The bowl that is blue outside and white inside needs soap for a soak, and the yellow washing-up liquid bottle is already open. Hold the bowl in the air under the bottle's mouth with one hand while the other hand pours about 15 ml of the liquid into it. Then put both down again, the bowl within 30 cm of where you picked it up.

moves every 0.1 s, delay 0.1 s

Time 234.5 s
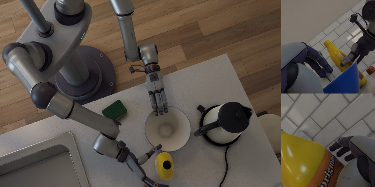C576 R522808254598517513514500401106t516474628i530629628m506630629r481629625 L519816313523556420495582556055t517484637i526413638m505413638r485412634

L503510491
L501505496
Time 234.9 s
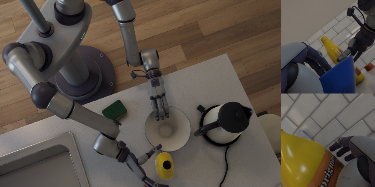C576 R522808254598517514514500401106t516474628i530629628m506630629r481629625 L521820310523556420495583556055t517484637i526413638m505413638r485412634

hold
Rt500501500m500499500 Lt500498500i500501500r500501500
Rt500505503i500496503m500495503r501495503 Lt500493500i500505500m500505500r500505500
hold
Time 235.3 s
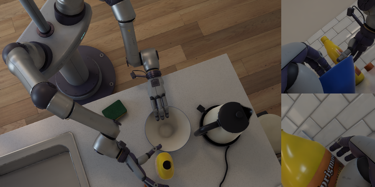C576 R522808254598517514514500401106t516474628i530629628m506629629r481629625 L521820310523556420495583556054t517483637i526414638m505413638r485413634

Ri499496503m500496503r500495503 Li500505500m500505500r500505500
Ri499495503m500496503r500496503 Lt500495500i499505500m500505500r500505500
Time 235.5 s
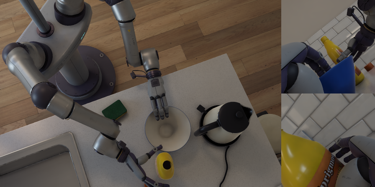C576 R522808254598517514514500401106t516478630i530626631m506625632r481625628 L521820310523556420495583556045t517478637i525417638m506417638r485416634

Rt500501501i499495503m500496503r500496503 Lt500495500i500505500m500505500r500505500
Rt500502501i499496503m500495503r500496503 Li499505500m500505500r500505500
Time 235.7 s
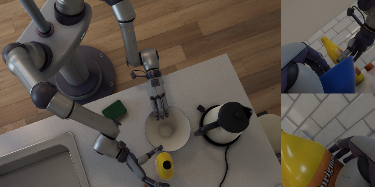C576 R522808254598517514514500401106t516479631i529623632m506623633r482623630 L521820310523556420495583556040t517476637i525420638m506420638r486419634

Rt500503502i500496503m500495503r500495503 Lt500495500i499505500m500505500r500505500
Rt500503502i500496503m500495503r501495503 Lt500495500i499505500m500505500r500505500
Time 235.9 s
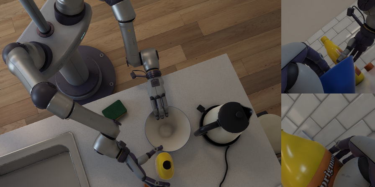C576 R522808254598517514514500401106t516480631i529621634m506620635r482620631 L521820310523556420495583556034t517474637i525423638m506423638r486422634

Rt500505503i499494503m500495502r501495502 Lt500494500i499506500m500505500r500505500
Rt501506503i499494502m500495501r500495501 Lt500495500i499506500m500505500r500505500
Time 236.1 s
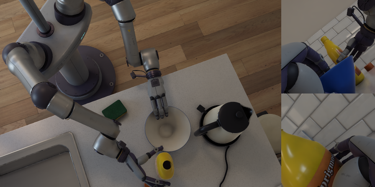C576 R522808254598517514514500401106t516481633i529618636m505617637r482617633 L521820310523556420495583556028t517470637i524427638m506426638r486426634

Rt501506503i499494502m500495501r500495500 Lt500495500i499506500m500505500r500505500
Rt500506502m500495500r500495500 Lt500494500i499506500m500505500r500505500
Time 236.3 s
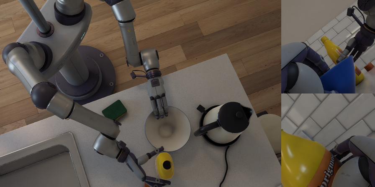C576 R522808254598517514514500401106t516485635i528614638m506614638r483614634 L521820310523556420495583556021t517467637i524430638m505429638r486429634

Rt500505502i499494500m500495500r500495500 Lt500494500i499506500m500505500r500505500
Rt500506501i500496500m500496500r500495500 Lt500499499i499506500m500505500r500505500
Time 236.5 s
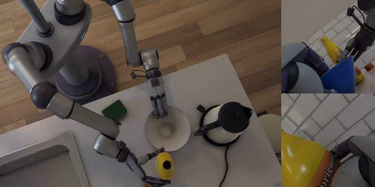C576 R522808254598517514514500401106t517488636i528612638m505611638r483611634 L521820310523556420495583556015t517465638i524434638m506432638r487432634

Rt500501501i500501500m500495500r500495500 Li499506500m500505500r500505500
Rm500495500r500495500 Li499506500m500505500r500505500
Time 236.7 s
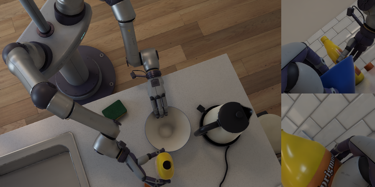C576 R522808254598517514514500401100t517492637i528609638m506609638r483608634 L521820310523556420495583556011t517464637i523438638m506435638r487435634

Rm500495500r500495500 Li499506500m500505500r500505500
Rt500509502i500496501m500499500r500498500 Lm500505500r500505500
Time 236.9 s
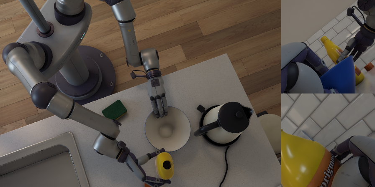C576 R522808254598517514514500401103t517490636i528612638m505606638r483606634 L521820310523556420495583556009t517465637i523441639m505438638r487438634

Rt500523504i499489502m500496500r500497500 Li500502499m500505500r500505500
Rt501535503i499482503m500493500r500495500 Lt501487496i499509496m500502498r501507500
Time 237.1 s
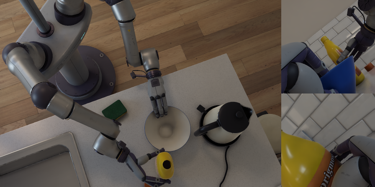C576 R522808254598517514514500401100t517492637i528610639m506606638r483605634 L521819310523556420495583556008t517466637i523442639m505442638r488441634

Rt501534502i499483502m500490500r500494501 Lt502475492i499516493m500504497
Ri499483502m500489500r500492501 Lt503468488i498520491m500505496
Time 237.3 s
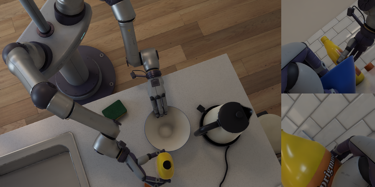C576 R522808254598517514514500401094t517496638i528608639m506606638r483605633 L521820310523556420495582556004t517464636i523444638m505443637r488445634

Ri499483502
Rt500530501i499484502 Lt503471488i498519492m500504498r501507497
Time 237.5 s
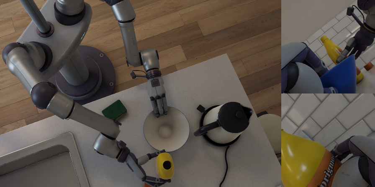C576 R522808254598517514514500401092t517497638i528606639m505605638r483605634 L521820310523556421494582557000t517461636i523445638m505445635r488445635

Rt500531501i499485502 Lr501508496
Lm500504498
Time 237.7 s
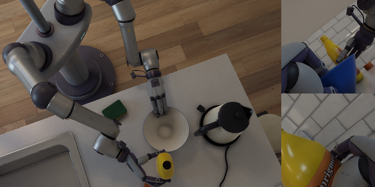C576 R522808254598517514514500401092t517497638i528606639m506605638r483604634 L521820310523556421494582557000t517462636i523445638m505446635r488446635

Lt502474489i499516493m500502499r500505497
Lt503471488i499517492m500502499
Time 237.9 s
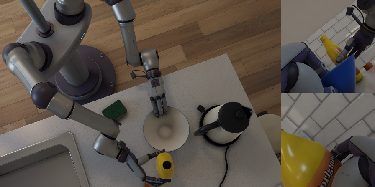C576 R522808254598517514514500401092t517497638i528606639m506605638r483604634 L521820310523557421494582557000t517462637i523445638m505446635r488447634

R500499500 L500496500t503469487i499518492m500503499r500505497
R500497500 L500494500
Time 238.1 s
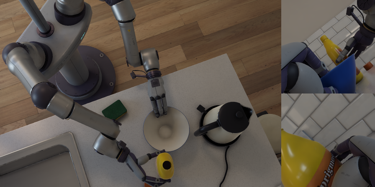C576 R522808254598517514514500401092t517497638i528606639m506605638r483604634 L521820310523557421494582557000t517462636i523445638m506446635r488447634

R500492500 L500490500t503473489i499516493m500502499
R500485500 L500486500t503470487i499518492m500503498
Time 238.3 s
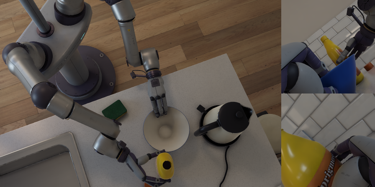C576 R522808254597518514514501401092t516497638i528606639m506605638r483604634 L521819310523557421494582557000t517462637i523445638m505447635r488447634

R500479500 L500482501t503469487
R499477500 L500478501
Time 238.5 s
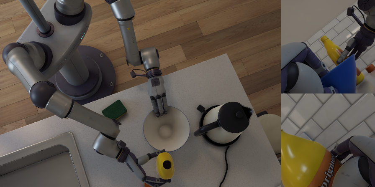C576 R522805254598518514514500401092t515497638i528606639m506605638r483605634 L521816310522557421494582557000t517462637i523445638m506447635r488447634

R499479500 L500479501498500499500t503470487
R500484500 L500484500
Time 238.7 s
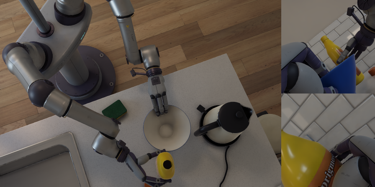C576 R522800254598517514514500401092t515497638i527606639m506605638r483605634 L521811310523556421494582557000t517462637i523445638m506447635r488447634

R500492500 L500491500
hold
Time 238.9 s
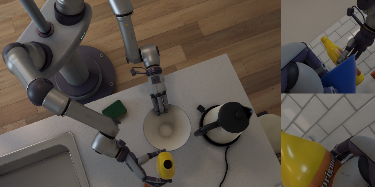C576 R522798254598518514514500401092t515497638i528606639m505605638r483605634 L521809310523556420495582556000t517462637i523445638m506447635r488447634

L500499501
R500499500
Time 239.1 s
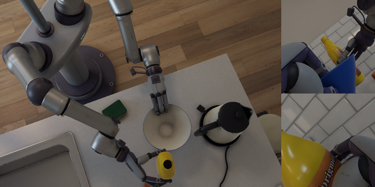C576 R522797254598517514514500401092t515497638i527606639m505605638r483605634 L521808310523556420495582556000t517462636i523445638m506447635r488447634

hold
hold
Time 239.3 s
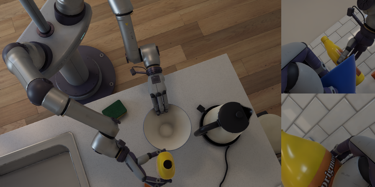C576 R522797254598517514514500401092t515497638i527606639m506605638r483605634 L521808310523556420495582556000t517462636i523445638m505447635r488447634

hold
Rt503530502i500485502r500493500
hold
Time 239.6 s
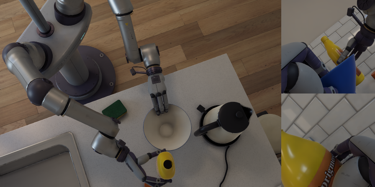C576 R522797254598517514514500401092t515497638i528606639m506605638r483605634 L521808310523556420495582556000t517462636i523445638m505447635r488447634

hold
R499495504499500500500 L497497506
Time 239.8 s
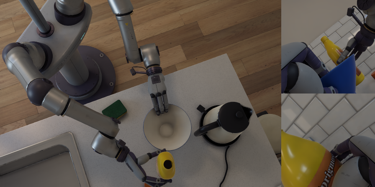C576 R522797254598517514514500401092t516496638i527606639m505605638r483604634 L521808310523556420495582556000t517462636i523445638m506447635r488447634

R496490508497500501500 L494495513
R490484513492499504500 L491493520
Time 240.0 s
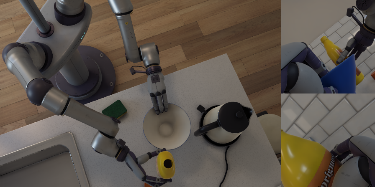C576 R521796255598518513514499401092t516496638i527606639m505605638r483604634 L520808312523556420495582556000t517462636i523445638m505447635r488447634

R484482515488499507500 L490493522
R481480516485500509500 L491494520
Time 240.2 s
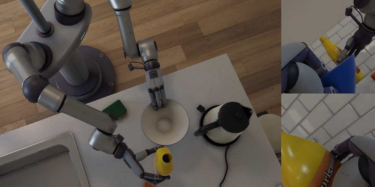C576 R519793258597522512514493401092t516496638i527606639m506605638r483604634 L518807316523556420495582556000t517462636i523445638m506447635r488447634

R481483514484500509500 L493495516
R482486512484500509500 L494497513
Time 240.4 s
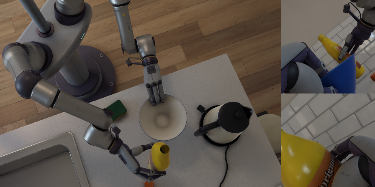C576 R514790261595530509515482403092t516496638i527606639m506604638r483604634 L516806320523556420495583556000t517462636i523445638m505447635r488447634

R483488511484500509500 L495497511499500500500
R484489510484500509500 L496497509
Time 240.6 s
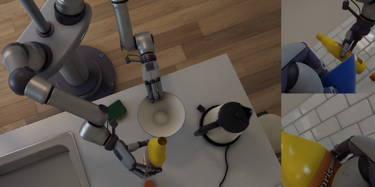C576 R511787263593537505516472405092t516496638i527606639m506604638r483604634 L515805323523556420494582556000t517462636i523445638m506447635r488447634

R486491509484500509500 L497497508500500500500
R487492509484500509500i500486502r500494501 L498497507i499517493
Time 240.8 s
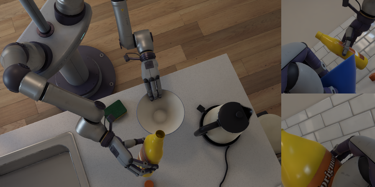C576 R507786265590543500518462409092t517496638i527606639m505604638r483604634 L514805325523556420494582556000t517462636i523445638m506447635r488447634

R488493509484500509500i500486502r500494501 L498498506500500501500
R489494508484500509500i500486502r500494501 L498497504
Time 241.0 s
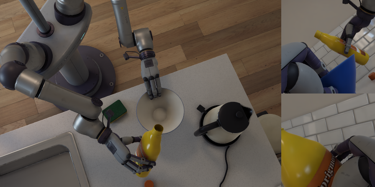C576 R504784267587549494521453414092t517496638i527606639m505604638r483604634 L513805326522557421494582557000t517462636i523446638m506447635r488447634

R491495507484500509500i500486501r499494500 L499498503
R493497506484500509500t500530501i500486501r499494500 L500498502500501500500
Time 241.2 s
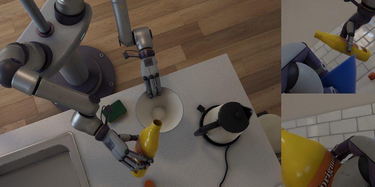C576 R502783268584553488524444420093t518496638i527606639m506604638r484603634 L513804327522558421493581558000t517463637i523446638m505447635r488447634

R495498506484499510500i500486501r499495500 L501499501500500501500
R497499506484499510500i500487502r500494500 L501498500500500501500
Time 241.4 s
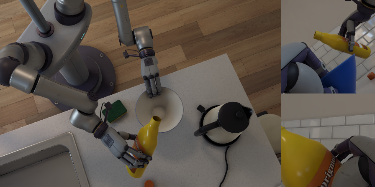C576 R501784269580557481528437427092t518496638i527605639m506604638r484603634 L513804327521558422493581558000t517463637i523446638m505447635r488447634

R497499505484500509500t499531501i500487502r499495500
R499501505484500509500i500487502r499495500 L501498501499500500500
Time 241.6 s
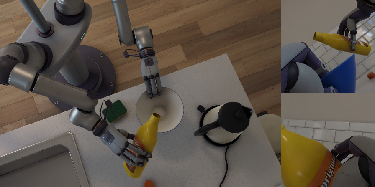C576 R500784270576560475533431435092t518496638i527605639m505604638r484603634 L513804327521559422492580559000t517463637i523446638m506447635r488447634

R500500504484500509500i500486502r499496500
R501501504484500509500i500486502r499496501 L500498500499500500500
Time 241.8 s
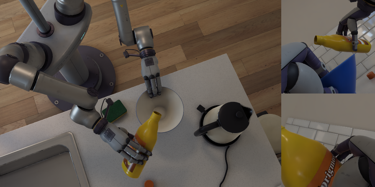C576 R499784271572561467537426444092t518496638i527605639m506604638r484603634 L514804327520559422491580559000t517463637i523446638m505447635r488447634

R500501503485500509500t498530502i500486502r499496501 L500498500t503469487i499515493m500502499
R500500502487500508500i500486502r499495501
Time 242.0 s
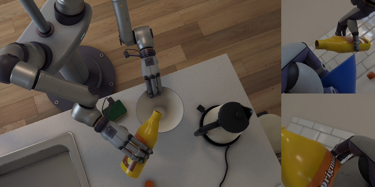C576 R500784271568562460542423453092t518496638i527606639m506604638r484603634 L513804327520560422491580559000t517463637i523446638m506447635r488447634

R500499501489500506500i501486502r499495500
R500499501493500504500t498531501i501487501r499495500 L500499500499500500500
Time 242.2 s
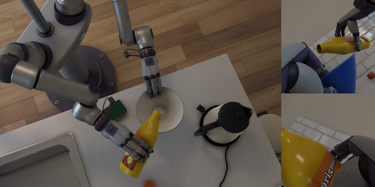C576 R499784271564561453547421461093t518495638i527605640m505604638r484603634 L514804327520560422491580559000t517463637i523446638m505447635r488447634

R500498501496500502500i501487501r499495500
R500498501498499501500i501487501r499495500
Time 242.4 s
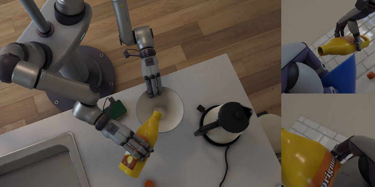C576 R499784271563561452548421463092t517496638i527605639m506604638r484603634 L514804327520560422491580559000t517463637i523446638m505447635r488447634

Ri501487502r499495500
Rt497531502i501488502r499495500
